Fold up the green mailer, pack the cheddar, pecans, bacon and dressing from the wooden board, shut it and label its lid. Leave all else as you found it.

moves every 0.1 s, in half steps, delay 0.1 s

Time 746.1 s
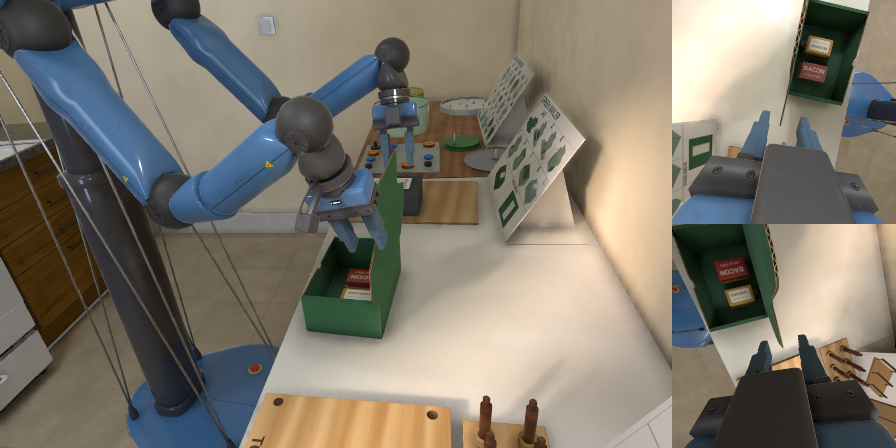C529 R502597408530593522592479467040e422579428 L523597488498594466403507523040e457574535

R500512504504496514500 L498510496502502504500
R499522508507492523500 L497522492505504509500
R499526508506494521500 L499528490507504511500
R499530508506496515500 L499530490505504509500
R500538514506494515500 L495538489503502506500
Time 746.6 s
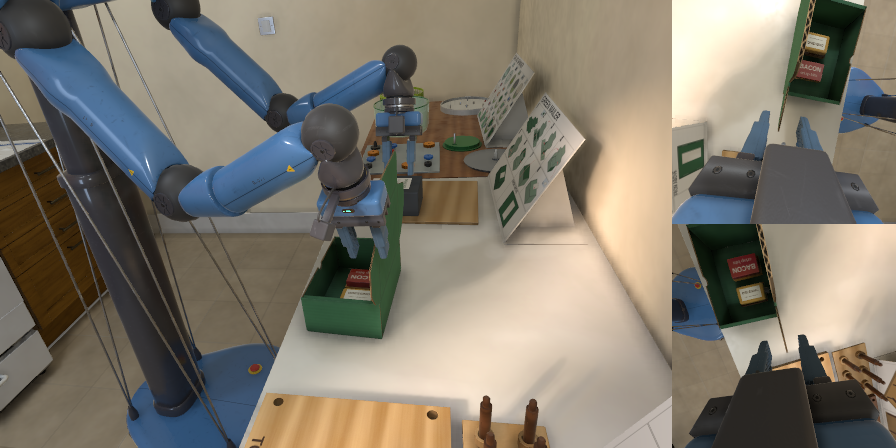C529 R503602410515595527595494470040e426575427 L523602486491595470403499526040e458572533

R500544516506494515460 L492544487502500502460
R499528512503496510500 L495530491
hold
R500500500
hold
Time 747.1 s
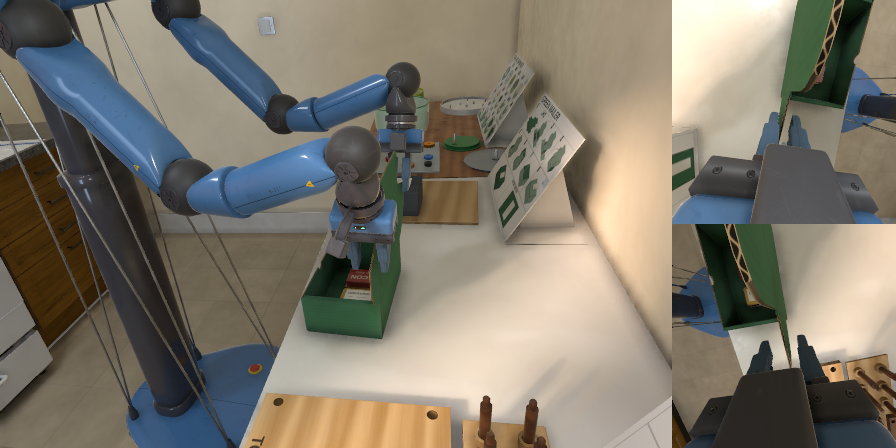C529 R503610412505595531596503474030e429573427 L522610484489595471404497526010e458572532

hold
hold
hold
R498498500500504500500 L496500502500498500500
R492498503500516500500 L492500503500486500500
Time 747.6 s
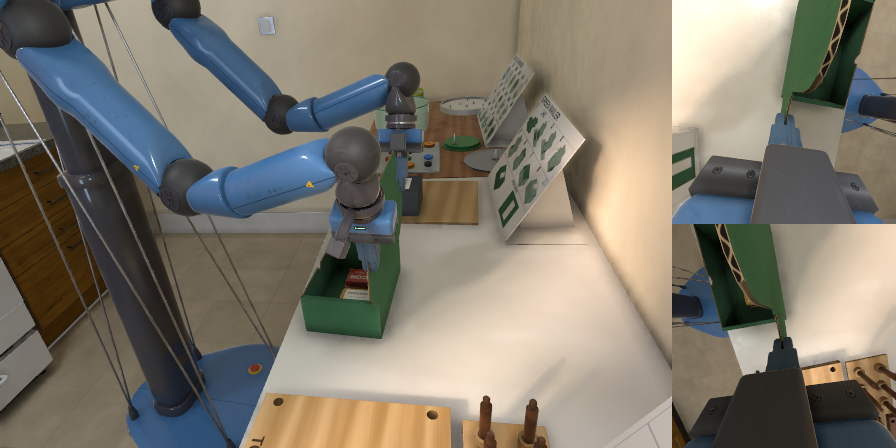C529 R503610412506595530596503473002e429573427 L522610484490595471403497526002e458572532

R486498504500530498500 L486500504500470498500
R483498506500540498500 L480500502500458498500
R481498508500548498500 L478500502500452498500
R479498512500552498500 L476500501500448498500
R481498514500554498500 L476500499500446498500
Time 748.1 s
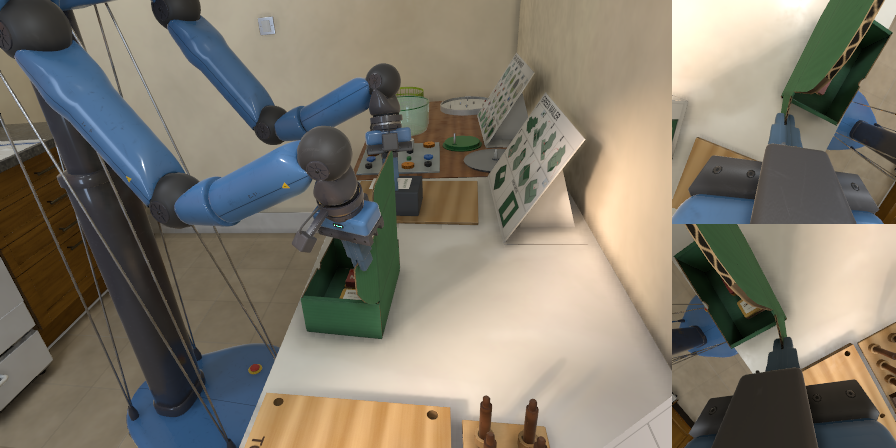C529 R499610414517595525582500442002e422580430 L518610484502595470400500492002e450579534

R483500514500554498500 L477500496500446498500
R484500516500554498500 L477500495498446498500
R486500518500554498500 L479500492498446496500
R486500520500556498500 L479500490498446496500
R488500519500554498500 L481502488498446498500
